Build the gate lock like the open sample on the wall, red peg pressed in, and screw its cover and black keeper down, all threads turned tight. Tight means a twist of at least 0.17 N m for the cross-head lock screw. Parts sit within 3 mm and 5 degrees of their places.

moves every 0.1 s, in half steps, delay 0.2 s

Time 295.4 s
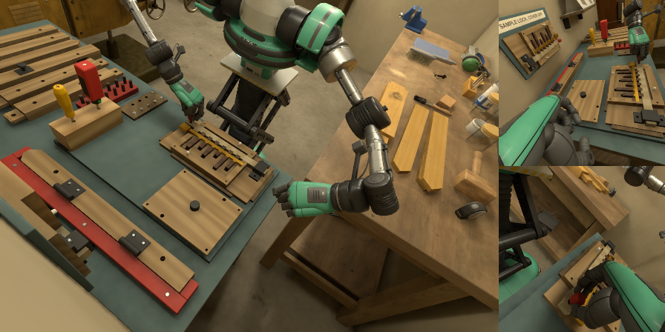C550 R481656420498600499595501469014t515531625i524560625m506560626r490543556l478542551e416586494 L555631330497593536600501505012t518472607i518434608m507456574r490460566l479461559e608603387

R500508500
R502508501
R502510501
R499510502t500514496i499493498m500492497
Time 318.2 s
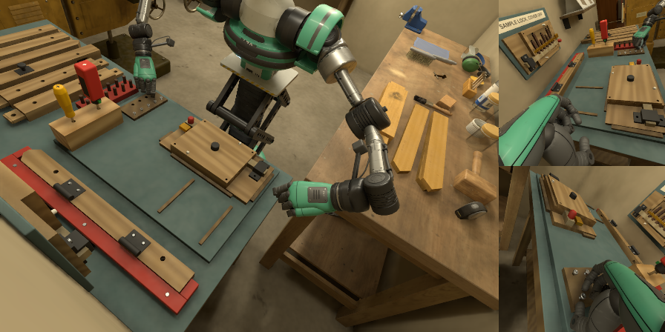C550 R438671457503599489529489405009t517530606i518564608m506543574r490540566l478539559e430589560 L555631330497593536600501505012t518472607i518434608m507456574r490460566l479461559e608604387

Ri500495500
Ri500495500
Ri501495500
Ri501494500
Rt500498500i500499499
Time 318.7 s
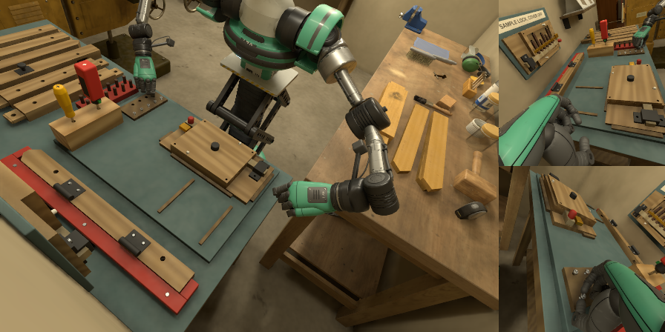C550 R438671458503599489529489405002t517534606i518559608m506543574r490540566l478539559e430589560 L555631330497593536600501505012t518472607i518434608m507456574r490460566l479461559e608604386

Rt500499499i500499498m500500498r500500498l501500499
Rt500500499i500497498m500500497r500500497l501501498
Rt500501500m500500497
Rm500500497r500501498l500500498
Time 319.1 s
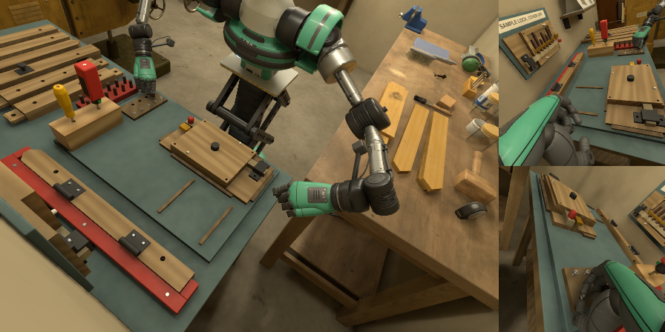C550 R438671457503599489529489405002t517534605i518557608m506544573r490540565l479539559e430589560 L555631330497593536600501505012t518472607i518434608m507456574r490460566l479461559e608604386

R499492502l500500498
R499484502r500501499
R498474499
R500468500
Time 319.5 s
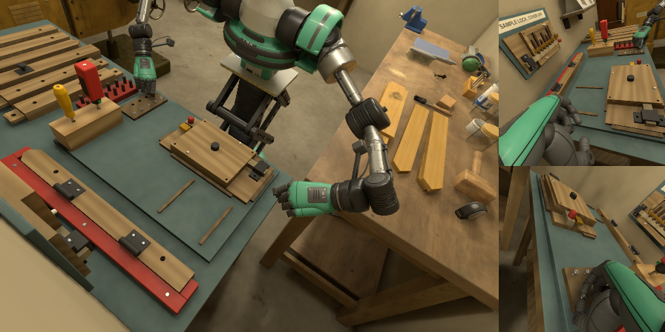C550 R438670458503599489529489405001t517534606i519556608m506544570r490541562l479540556e431589561 L555631330497593536600501505012t518472607i518434608m507456574r490460566l479461559e608604386

R502478501
R500492500
hold
hold
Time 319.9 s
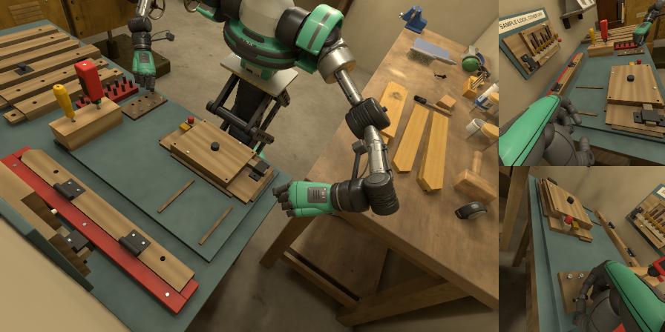C550 R438666458503599489529489405001t517534606i519556608m506544570r491541562l479540556e433588562 L555631330497593536600501505012t518472607i518434608m507456574r490460566l479461559e608604387

R510488480500498500500
R522474462499494502500
R532462444501492503500
R539458432502492501500
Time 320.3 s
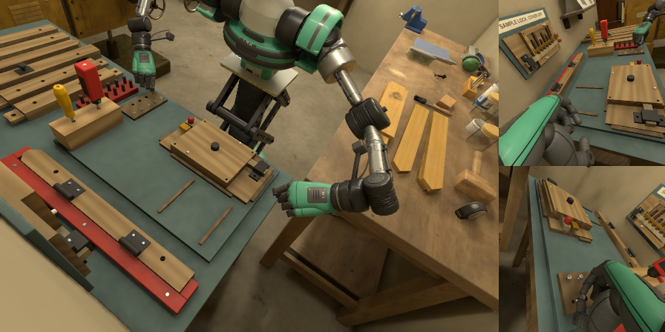C550 R440664455503599489530489405001t517534606i519556608m506544570r491541562l479540556e430588559 L555631330497593536600501505012t518472607i518434608m507456574r490460566l479461559e608604387

R542456424501490503500
R546460426501490503500e454496418
R550470426499490502500e458488409
R557480426498488504500
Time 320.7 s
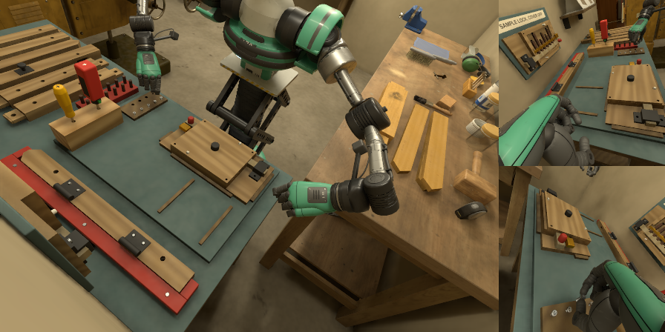C550 R448655440502600490537490408001t517534606i519556608m506544570r491541562l479540556e420589544 L555631330497593536600501505012t518472607i518434608m507456574r490460566l479461559e608604387

R561488426498486504500
R561490426499488502500
R564492429499488502500
R569494433498486504500e499494393
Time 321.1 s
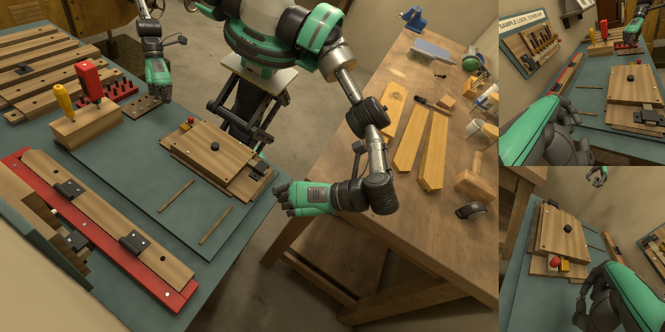C550 R461651423501600491545491411001t517534606i519556608m506544570r491541562l479540556e414587520 L555631330497593536600501505012t518472607i518434608m507456574r490460566l479461559e608603387

R572496437498486504500e507492395
R575498440498488504500
R578500443498488504500
R579500446498486504500t501501500i500499500r499500499
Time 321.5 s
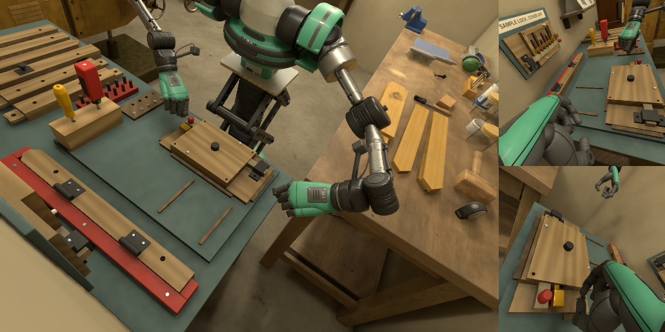C550 R478650407499600491555493417001t517534606i519556608m506544570r491541562l479540556e415586497 L555631330497593536600501505012t518472607i518434608m507456574r490460566l479461559e608603387

R581498451498486504500e535498411
R585498457498486504500e542496414
R587500462498486504500e546500421
R589500463497486503500t500503499i500497499e550504426
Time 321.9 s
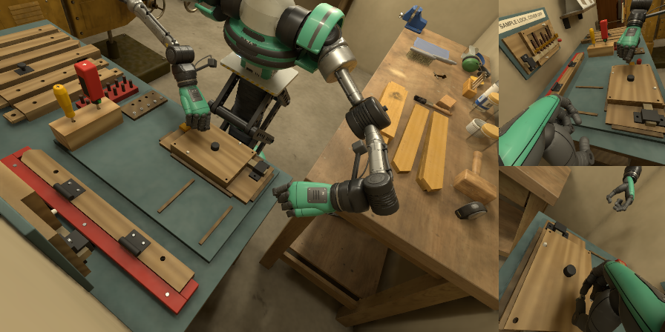C550 R494650397497600491563495422001t518534606i518557609m506544570r490541561l479540556e423586476 L555631330497593536600501505012t518472607i518434608m507456574r490460566l479461559e608603387

R590504470497486503500e555506430
R591506475498486504500e557508437
R592506477498488504500e562508439
R595508481497488501500e567508443
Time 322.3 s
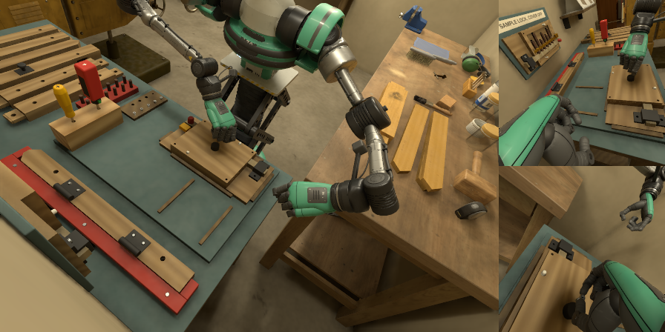C550 R513651389495599490571496430000t518534606i518556609m506543570r490541561l479540556e435587460 L555631330497593536600501505012t518472607i518434608m507456574r490460566l479461559e608603387

R593514484497486501500
R591518490497488503500
R589524494497488503500e569534464
R582528495499488502500e562558476
